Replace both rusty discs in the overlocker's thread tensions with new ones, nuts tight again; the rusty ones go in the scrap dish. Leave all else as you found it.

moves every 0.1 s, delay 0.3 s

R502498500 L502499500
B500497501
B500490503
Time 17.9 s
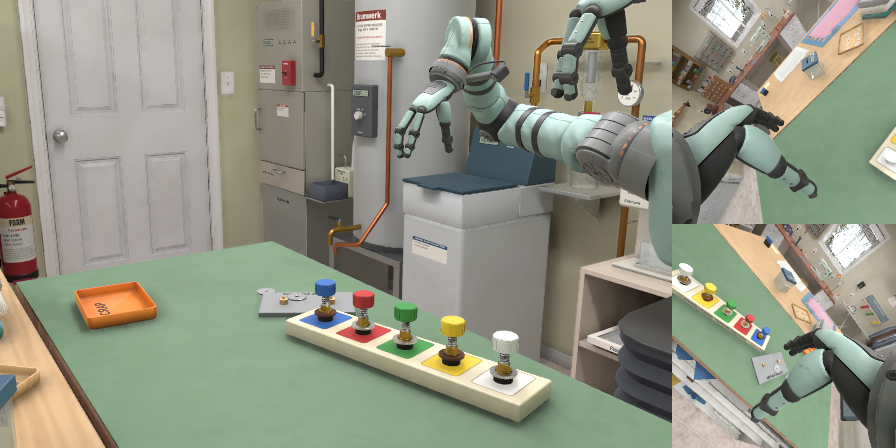C513 R539529530500600500419500441080t513490603i518589604m503590605e586523601 L562500415500600500581500558080t513510603i518411604m503410605e639480387

B500481505
B500472508
L498498505 B501463511
B501455513
B501448515
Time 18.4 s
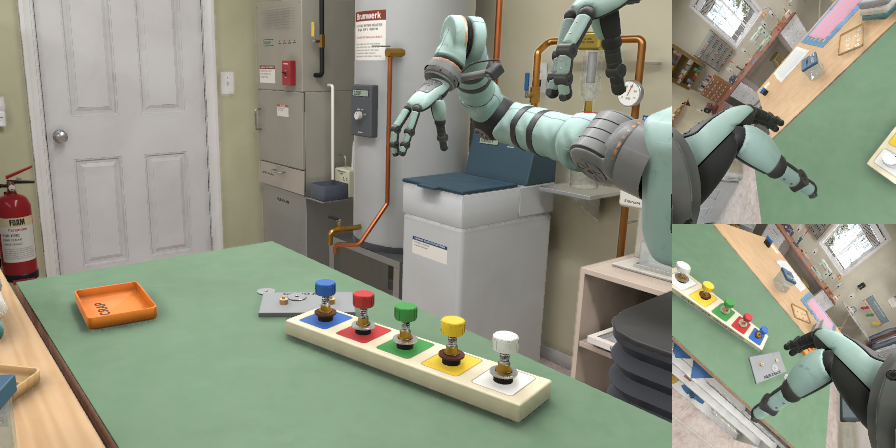C513 R536529532500600501420500440080t513490603i518589604m503590605e583523603 L561500417500600500580500559080t513510603i518411604m503410605e638480391

B501442516
B501438517
B501435518
B501433519
B501432520
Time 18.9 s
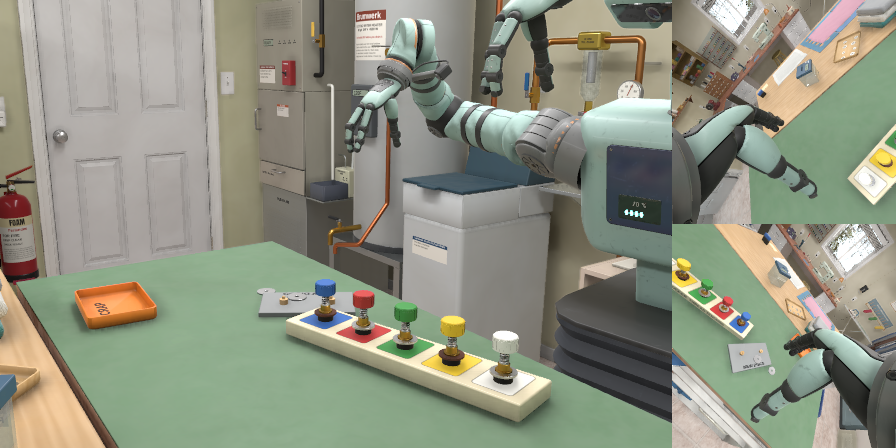C513 R516529547500600500423500436080t513490603i518589604m503590605e561523619 L547500435500600500577500564080t513510603i518411604m503410605e627480410

B501433519
B501436518
B501439517
B501444516
B501450514
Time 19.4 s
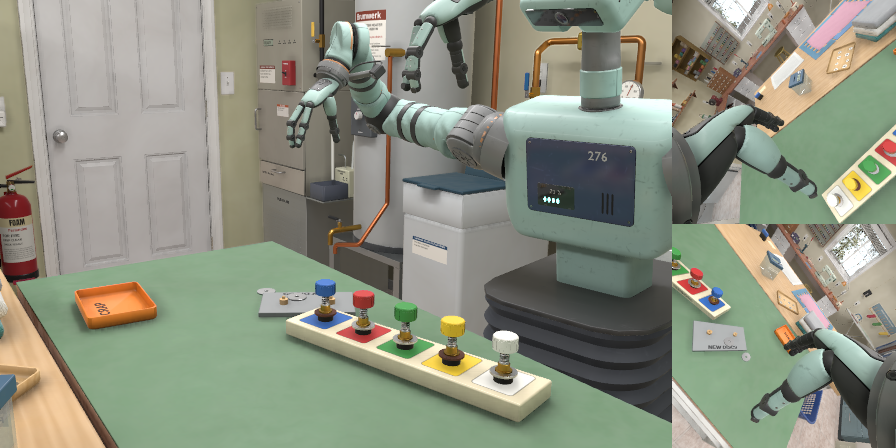C513 R489530566500600500428500431080t513490603i518589604m503590605e529523641 L529500456500600500572500569080t513510603i518411604m503410605e611480436

B501458512
B501466510
B500475508
B500484505
B500493502
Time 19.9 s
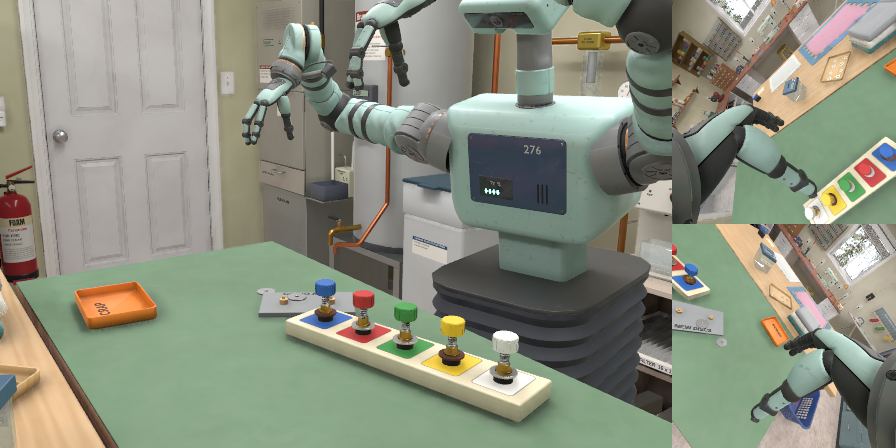C513 R468530578500600500432500427080t513490603i518589604m503590605e503522656 L514500471500600500568500573080t513510603i518411604m503410605e596480456

hold
hold
hold
hold
hold
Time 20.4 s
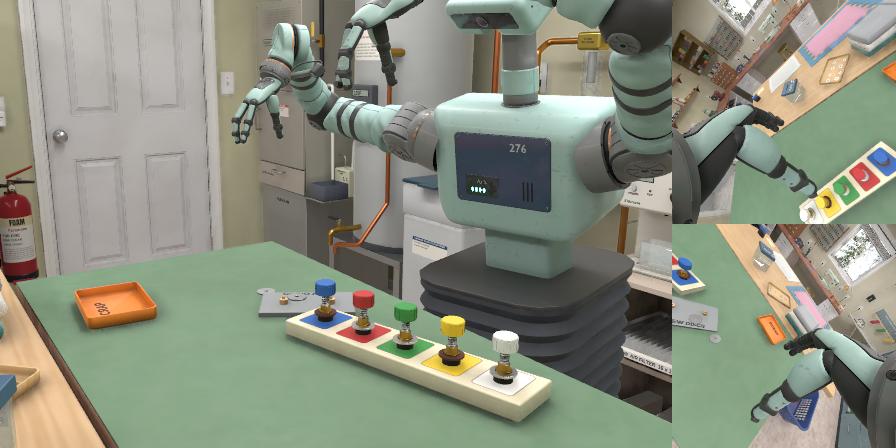C513 R465529580500600500433500426080t513490603i518589604m503590605e495522659 L511500473500600500567500574080t513510603i518411604m503410605e593480461

hold
hold
hold
hold
Ri498500500m500490501
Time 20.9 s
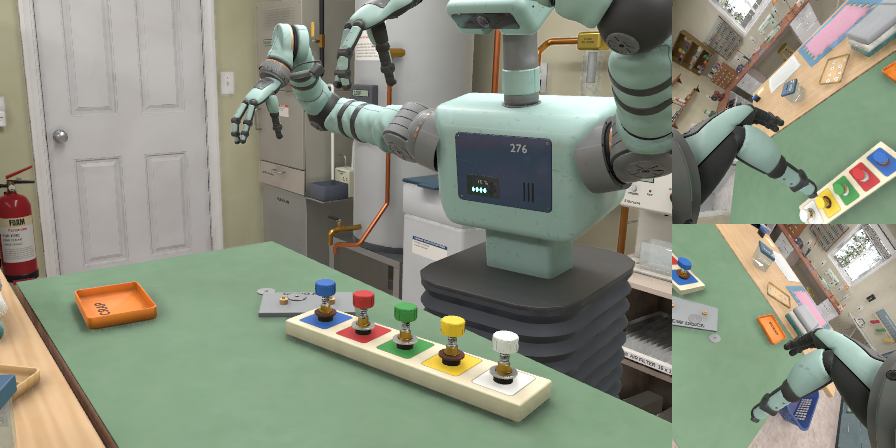C513 R464529581500600500433500426080t513490603i518589604m503590605e496523660 L511500474500600500567500574080t513510603i518411604m503410605e592480462

Ri497500500m500463490
Ri496500500m501450470
Ri497500500m502462461
Ri498500500m502482469
hold
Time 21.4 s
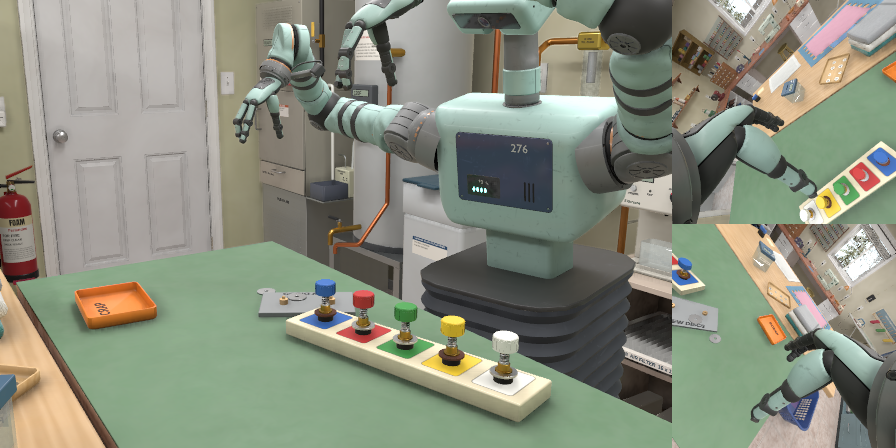C513 R464529580500600500433500426075t513490603i516589604m503565602e496523660 L511500473500600500567500574080t513510603i518411604m503410605e592480462

Rm500498494
Rm500499496
hold
hold
Li501500500m501500500
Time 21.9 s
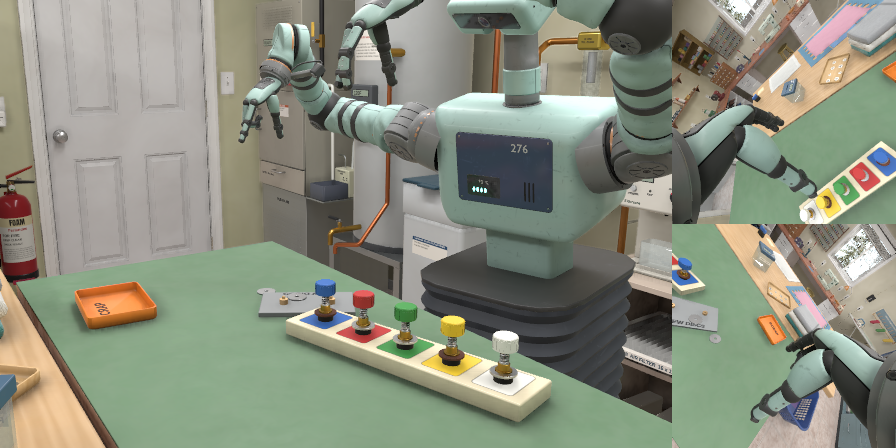C513 R464529580500600500433500426061t513489603i513589604m505537565e496523660 L511500473500600500567500574080t513510603i518411604m503410605e592480462

Li502500500
Lm502500500
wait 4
R499501496500499500500t500505501i500495501 L501503502500502500500t500496501i500508501m500505500
R497505491499498499500t500509500i499491499 L499509503500505500500t500490501i500513501m500511500
R493511483499497499500t500511496i500489495 L497518504500510500500t500489501i500514501m500512500
R489516476498496499500t500513489i500487488 L496526506500513500500t500487500i500511500m500512500
R486520469498495498500t500512487i500489488 L495531507500515500500t500489500i500511500m500512500
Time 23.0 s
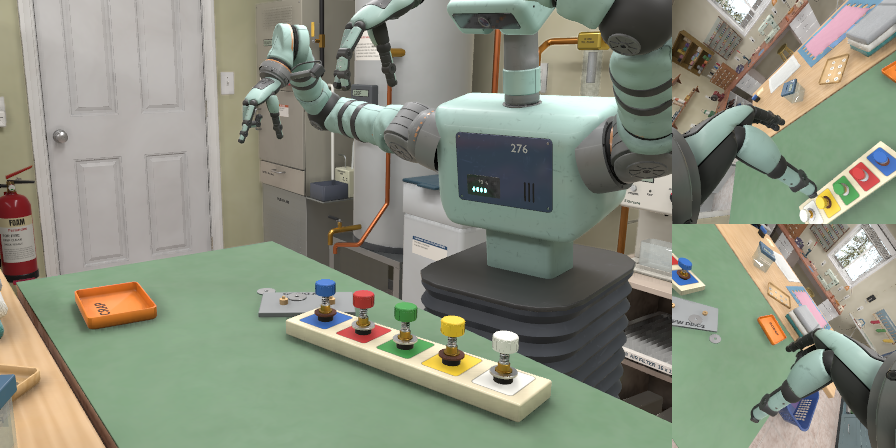C513 R464530580500600500433500425059t513490604i513588604m505536562e495523659 L511501474500600500568500573080t513510604i520413605m506411605e592481461

R484524464497494497500t500511490i500490492 L494533508501517501500t500489500i500505500m500511500
R483525462497494497500t501511495i501490497 L494533509501517501500t500494500i500504500m500505500
R483525462497494498500t501510498i501490499 L494534509500517500500t500496500i500503500m500504500
R483526462497493498500t501505499i501495499 L494534509500517500500t500497500i500502500
R482526462497493498500t500502500i500497500 L494534509500517500500t501485498i500508499m500508498
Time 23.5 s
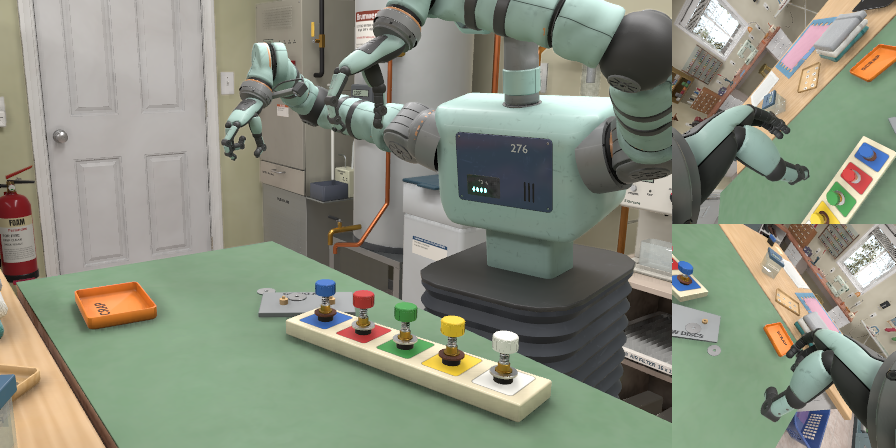C513 R457540565505600497440501420030t513509592i513568592m505536562e489519653 L508516477500600500584500554048t513492605i520432606m505430605e590493454

R482526462497494498500 L494534509500517500500t500498500i500502500m500501500e493539493
R482525463497494498500 L494534509501518500500i500499500
R484522467497495498500t500503500i500499500 L494534508501517500500
R488517472497496498500t500503499i501495498m500500499 L494533509500517501500
R493512481498497499500t500501500i500499500m500501500 L495533510500517501500
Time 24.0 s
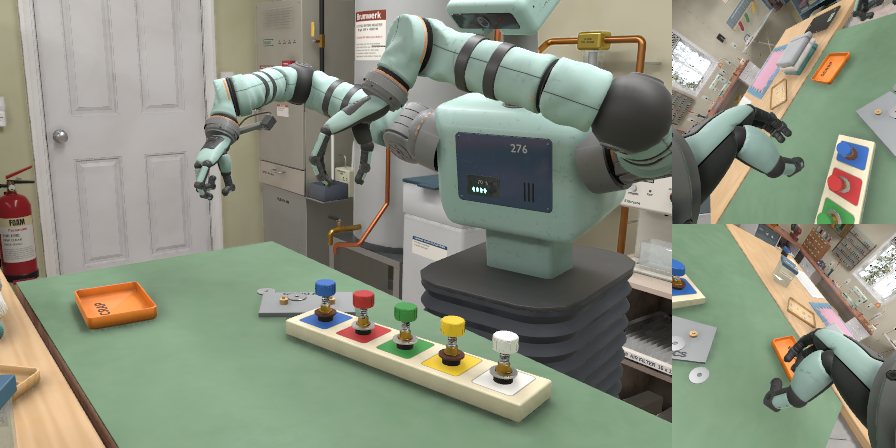C513 R447555544512599494451501413017t514518591i514559592m505536562e480504635 L503535482500600499597500524031t513481604i520438605m505437604e587511449

R496506489499498500500t500502499i500497499m500500499 L495533510500517500500t500501500
R499502495t501500500i499502501m500500501 L495532509500516500500
R501500497i500502500 L495528507500514500500
L497520505501511500500
Ri500501500 L499512503501508500500
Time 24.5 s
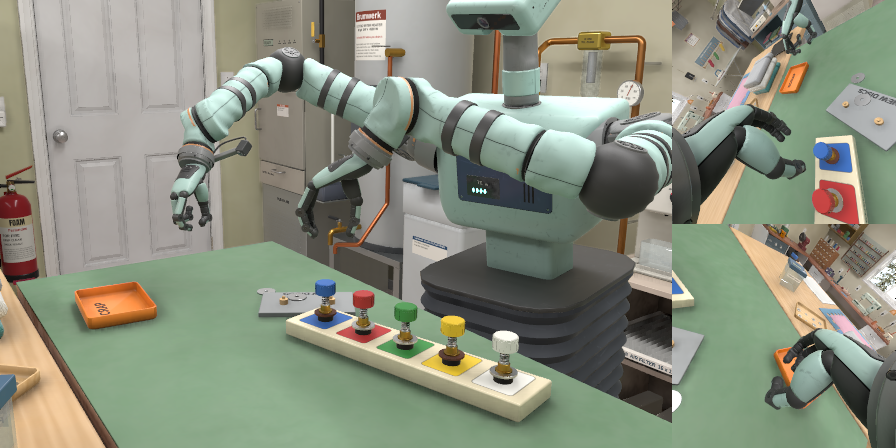C513 R441565531516598493457500410014t514520590i514557591m505537562e475498617 L499555487500600500600500491039t513486605i520434605m505435605e585530449

L500505501500510501500
L501500501500516501500
L502499500500528500500
L502499500500539500500
L501498500500544500500
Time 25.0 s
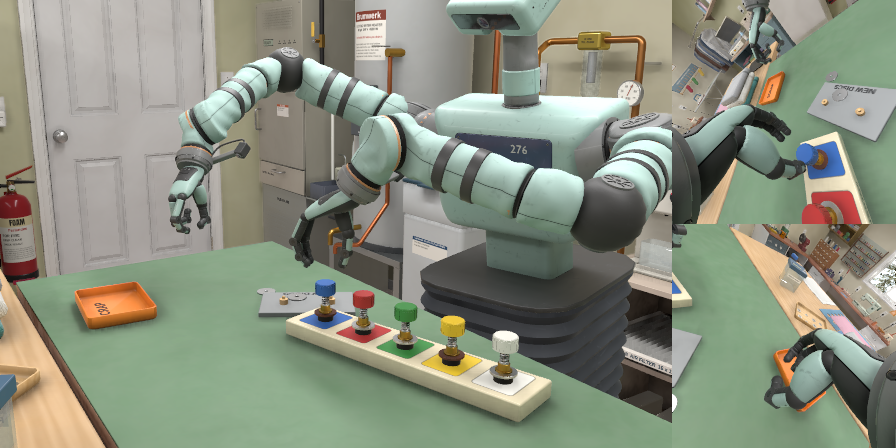C513 R440565530516598492457500410014t515520590i514558591m505536563e475498616 L497565489500600500595500469039t513487605i520434605m505435605e583539451

L501498500500545500500
R501498501 L501498501500545500500
L501498501499545501500
L502498501499544501500
L502498500500542500500
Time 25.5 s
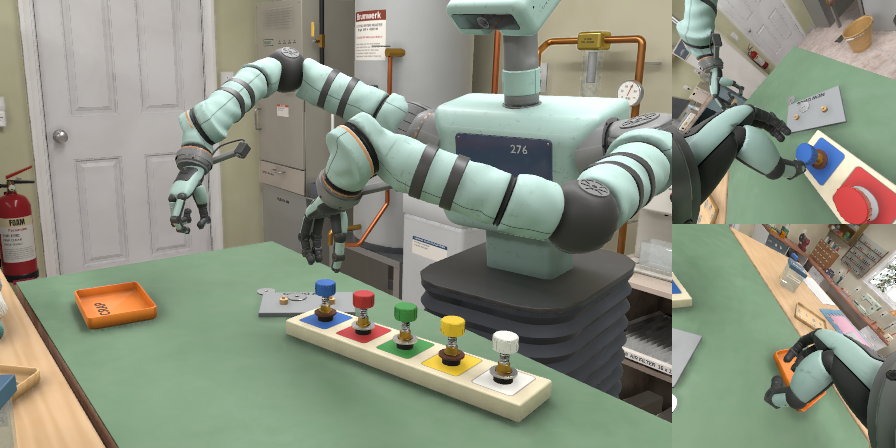C513 R440565530516598492457500410014t515520590i514558591m505536563e475498616 L497565489501600500552500415040t513487605i520434605m505435605e576540457

L502498500500533500500
L502498501499521500500
L503498500498511500500
L503499500499505500500
hold
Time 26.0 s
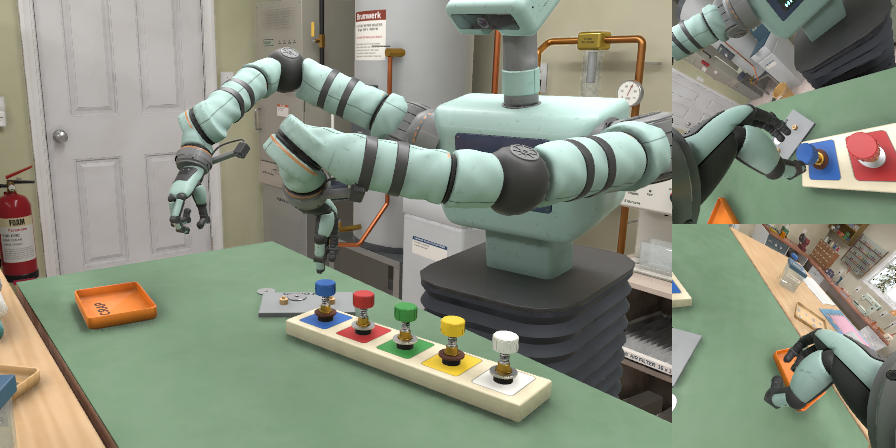C513 R440565530516598492457500410014t515520590i514558591m505536563e475498616 L496565489500600501477501403040t513487605i520434605m505435605e560531473

hold
hold
hold
hold
hold
L503498500
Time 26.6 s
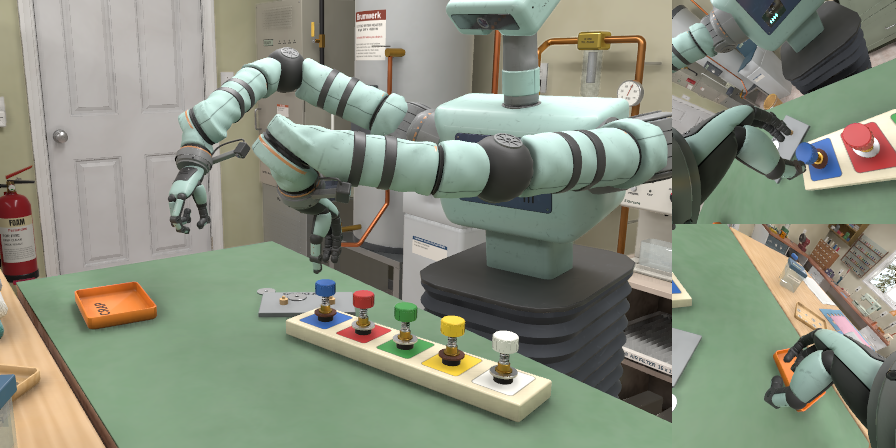C513 R440565530516598492457500410014t515520590i514558591m505536563e475498616 L496565489500600500467500406040t513487605i520434605m505435605e557529478

R503497500 L505497501
R504496500 L506497501
hold
hold
R502498501
hold
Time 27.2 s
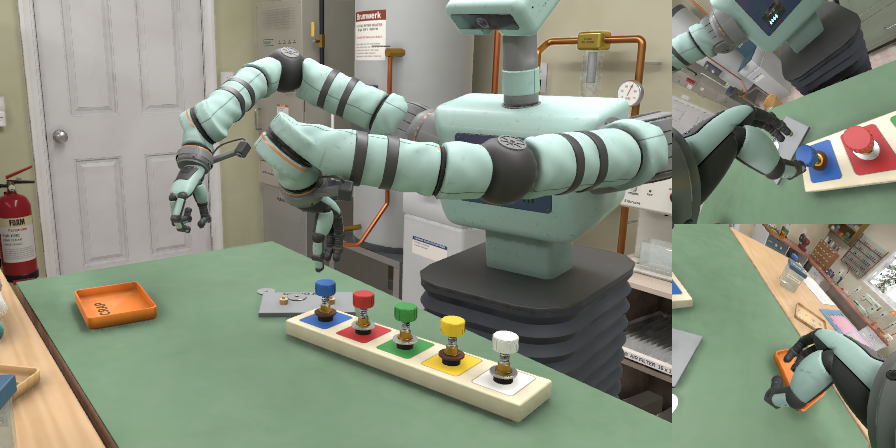C513 R441565530516598492457500410014t515520590i514558591m505536563e475498616 L497565489500600500467500406040t513487605i520434605m505435605e558529476

L502501501
L502506501
L502511500
L502515500
L503515500t500495500i500505500m500505500
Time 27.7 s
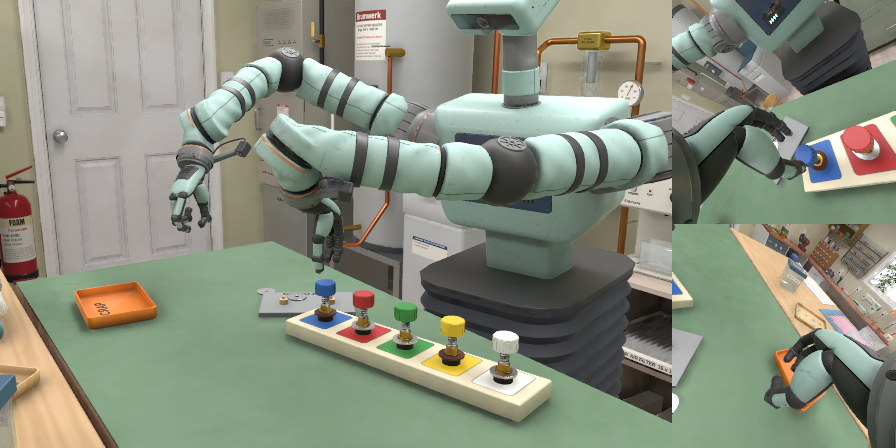C513 R441565530516598492457500410014t515520590i514558591m505536563e475498617 L497565489500600500467500406040t513487605i520434605m505435605e558530476

L503511501
L503507501t500495500i500505500m500505500
L502503501t500495500i500505500m500505500
L502500500t500496500i500505500m500505500
Lt500496500i500505500m500505500
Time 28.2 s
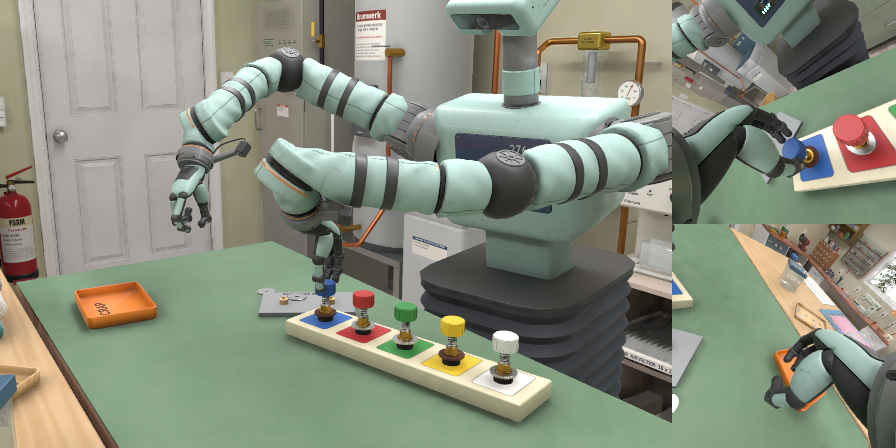C513 R441565530516598492457500410014t515520590i514558591m505536563e475498617 L497573489500600500467500406032t513483605i520438605m505439605e558534477

Lt500501500m500501500
Lt500494499i500503499m500503499
Lt501486496i499506498m500506497
L503498500500497501500t501483495i499507498m500508497
L503498501500490501500t501487497m500506498
L502498501500478500500t501488497
L502498500500463500500
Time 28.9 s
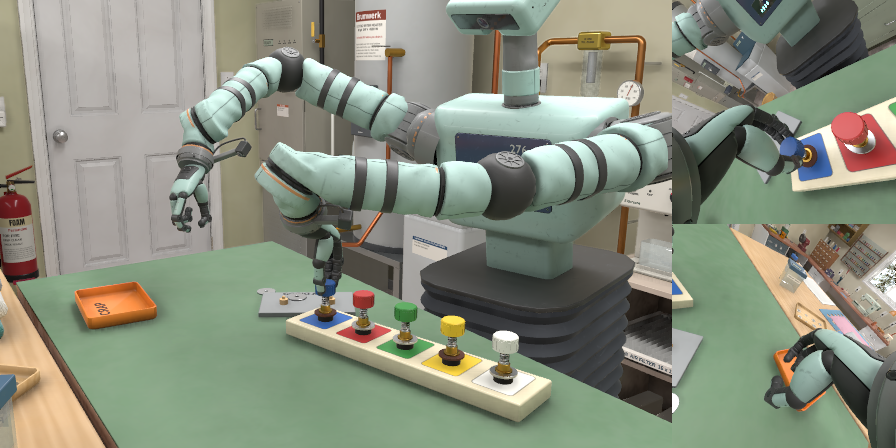C513 R441565530516598492457500410014t515520590i514558591m505536563e475498617 L497574489500600500467500406023t513479604i520443605m505443605e558535477

L503498500500452500500t502487496m499507497
L503498500500448500500t502485496i499507498m499508497
L502498500500448501500t503483495i499508498m499509497
L502498500500448501500e529509481
Re498503498 L502498500501447501500
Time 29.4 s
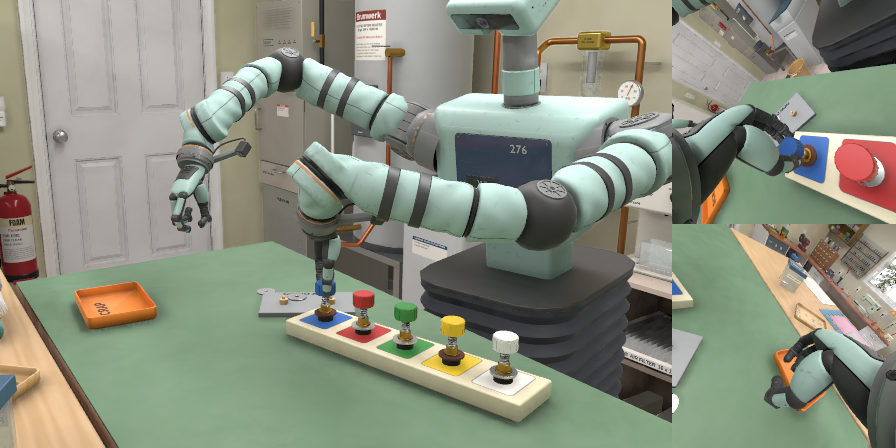C513 R441565530516598492457500410014t515520590i514558591m505536563e475498617 L497574489500600499520499402022t512478604i520444605m506443605e570543463

L502498500501447500500
R502499501500500500500 L502498500500448500500e503491495
L502498500500448500500
R502498500 L502498500500448500500
L502498500500447500500t501484495i498510497m500510496
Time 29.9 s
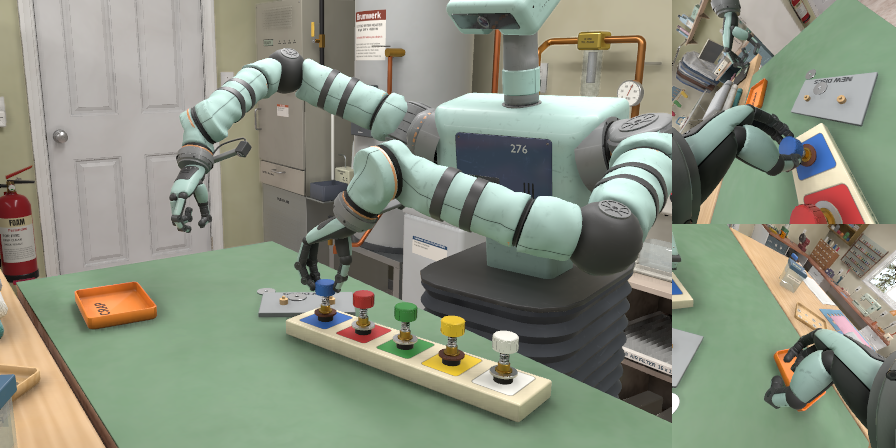C513 R441565530516598492457500410014t515520590i514558591m505536563e475499617 L497574489500600500593500463021t513477604i520443605m505443605e584546452

L502498500499447500500
L502498500499447499500
L502497500499447499500
L503497500499448499500
L503497500499454500500
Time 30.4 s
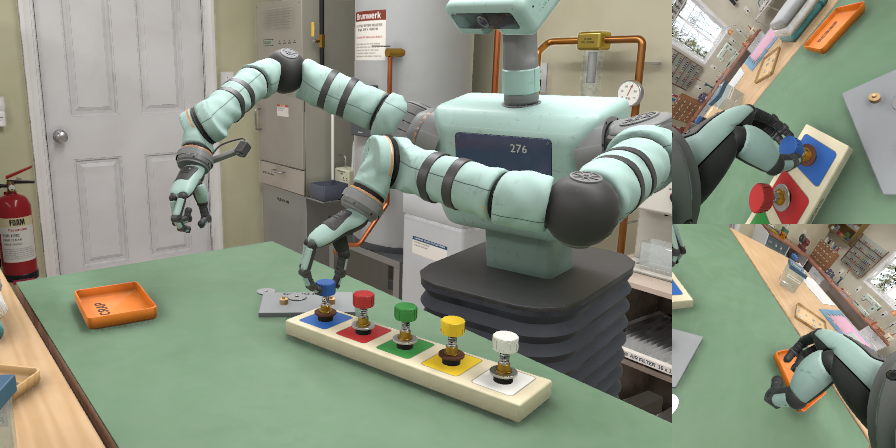C513 R441565530516598492457500410014t515520590i514558591m505536563e475498617 L497574490500600501587500549021t514477604i520443605m504443605e576537456

L503497500499467500500e480467529
L503497500499480499500e488468523
hold
L503497500500498500500t499484495m501508497
hold
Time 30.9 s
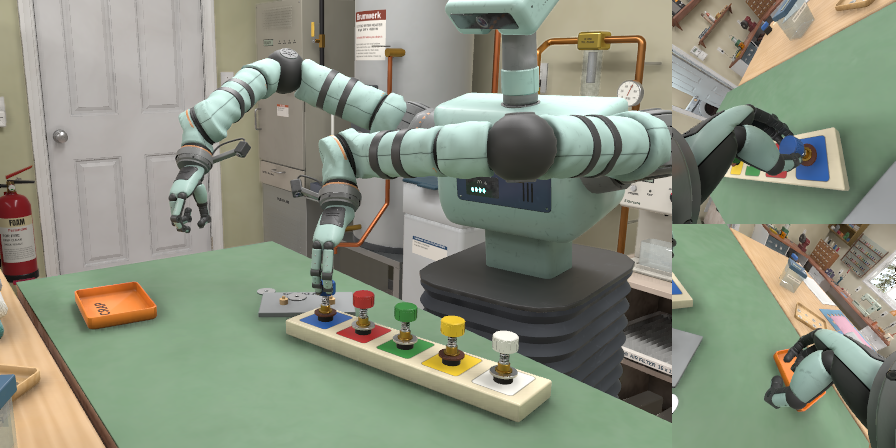C513 R440565530516598492457500410014t515520590i514558591m505536563e475498617 L497574490499600500514500599021t514477604i520443605m504443605e561519471

hold
L502498500500500500500
hold
hold
hold
Lt499489497i499506498m500505498
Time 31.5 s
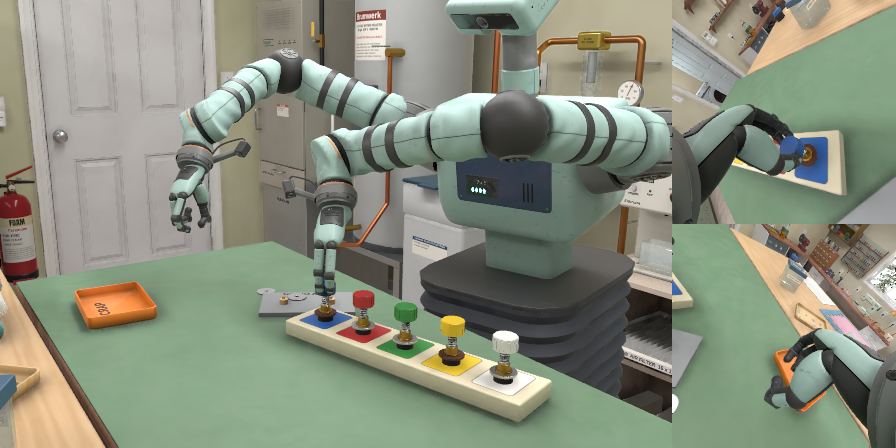C513 R441565530516598492457500410014t515520590i514558591m505536563e475498617 L497574489499600500502500600022t514478604i520443605m506443605e560514474

L503497500500500499500t500497500i500501500m500501500
L503497500500501499500t500501500i500499500m500499500
L502497500500503499500t500501500i500499500m500499500
L502497500500510499500t500502500i500498500m500498500
L502498500500518500500t499502500i500498500m500498500
L502499500500532500500t499503500i499497500m500497500
L502499500500545500500m500498500
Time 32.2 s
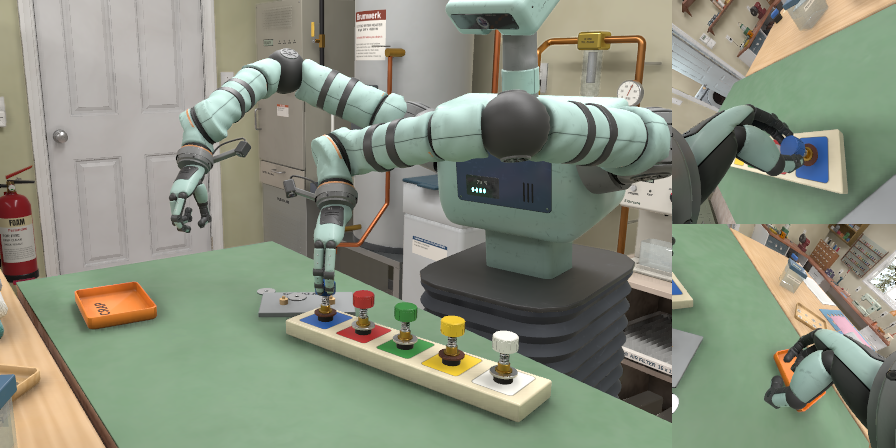C513 R441565530516598492457500410014t515520590i514558591m505536563e475498617 L497574489500600500506500600026t515480605i520441605m506441605e560514474

L502498499500550500500i500499500
L501498499500551501500t499501500
L501499500500551501500
L502499500500552500500m500499500
L501499500500552500500
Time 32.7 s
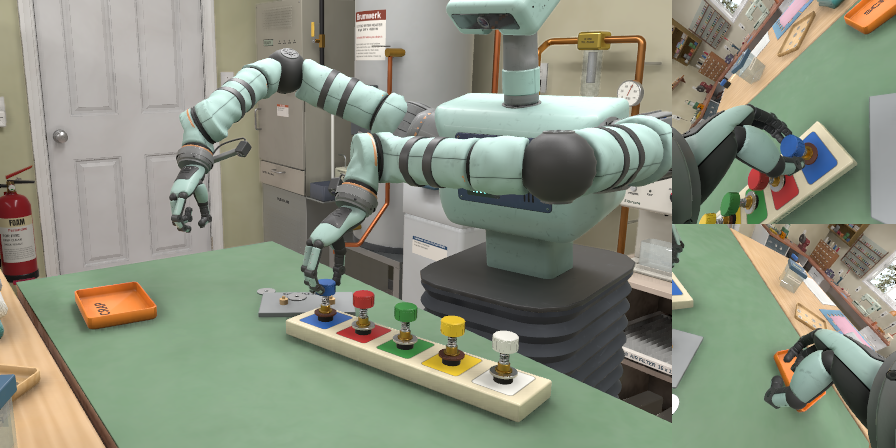C513 R441565530516598492457500410014t515520590i514558591m505536563e475499617 L497574489501600500572499570032t514483605i520438605m506439605e571526460

L501499500501552500500
L501499500501552500500
L501498500501551500500
L501498500501551500500
L501498500501552500500
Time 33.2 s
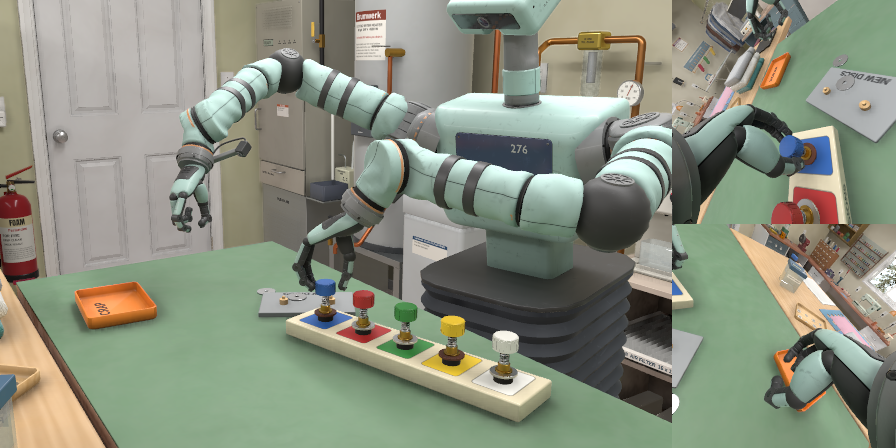C513 R441565530516598492457500410014t515520590i514558591m505536563e475499617 L497574489501600499599499488032t513483605i520438605m506438605e584538450

L501499501500553500500
L501499501500552501500
L501498501500552500500
L502498501500550500500t500497500i500503500m500503500
L502498501499538500500t500495500i500505500m500505500
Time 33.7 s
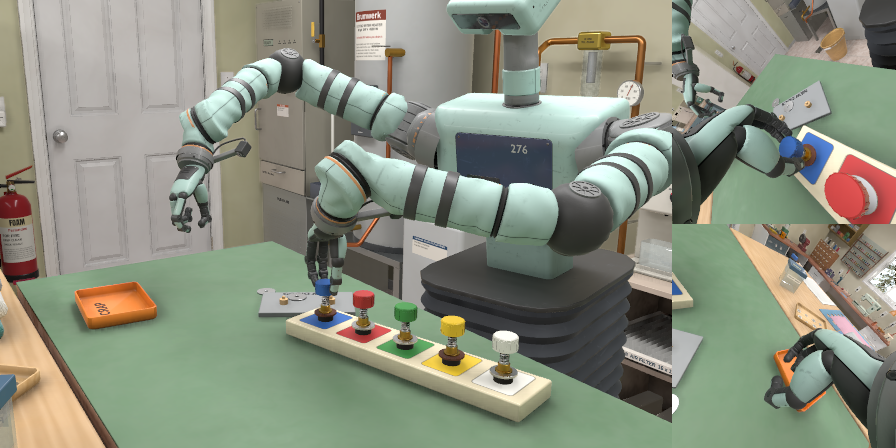C513 R441565530516598492457500410014t515520590i514558591m505536563e475499617 L497574489501600500536500407032t513483605i520438605m506438605e576541457

L502498500499524500500i500505500
L503498500499512500500t499495500i500505500m500505500
Lt499501500i500506500m500505500
Li500504500m499500500
Lt500492498i499503499m500503499
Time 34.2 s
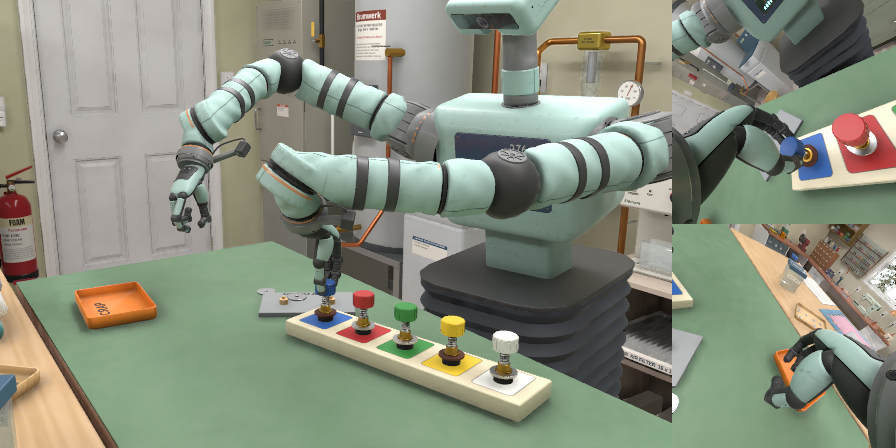C513 R441565530516598492457500410014t515520590i514558591m505537563e475499617 L497574489500600501468501405025t514480605i520443605m506442605e559534475

L502499500499499500500t501483496i499505498m500505498
L502499500499493500500t502478494i498508497m500509497
L503498500500484500500t501480494i498509497
L503498500500468501500i498510497m499509496
L502498500500454501500
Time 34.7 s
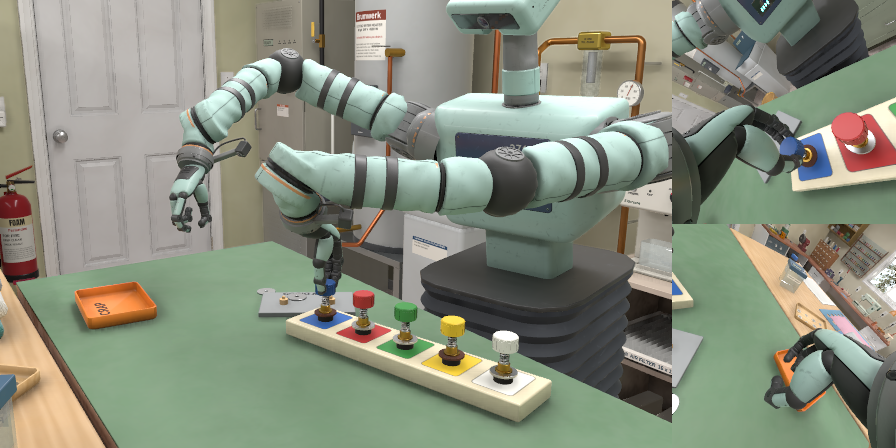C513 R441565530516598492457500410014t515520590i514558591m505536563e475499617 L497574489500600500469500405022t513478604i520445605m506444605e558533477

L502498500500449500500
L502498500500448500500t502481494
L502498500500447501500
L502498499500447501500
L502498499501448501500e517491486
